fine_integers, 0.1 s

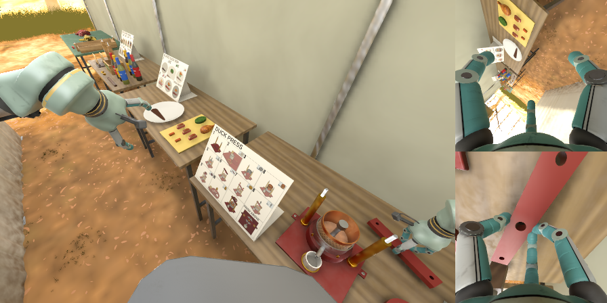R 397 -612 41, 0 -1 -100, 43 -90 0, 23, tips 0 -44 146, 4 5 146, -6 6 144. L 510 340 443, 64 18 -74, -71 -22 -67, 130, tips 0 74 147, 63 -36 147, -63 -36 147. Base. Head 6 44. Camera 110 4 739, 71 7 -70, 10 -100 0
39726,-61159,4130,30601,6879,-20,2329,0,-4410,14602,439,536,14606,-550,568,14384,50999,33958,44254,-20035,14972,-5863,13005,0,7357,14700,6303,-3599,14696,-6323,-3632,14697,0,0,0,988,7643

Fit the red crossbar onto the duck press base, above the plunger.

40090,-58739,10926,30541,7569,-11,2751,0,-1375,13632,-2204,-1737,11985,2047,-1139,12008,50870,34075,44277,-20041,14964,-5893,13075,0,7424,14706,6331,-3625,14687,-6349,-3658,14689,0,-7,2,976,7644
